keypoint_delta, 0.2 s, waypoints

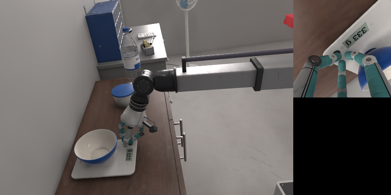R -151 585 624, -39 91 -12, -87 -41 -28, 10, tips 0 -10 144, 13 7 147, -12 7 147. Camera 1419, -7 54 84, 99 13 0

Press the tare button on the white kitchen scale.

R499497500503502501495499498t500494503i500500500m500500500
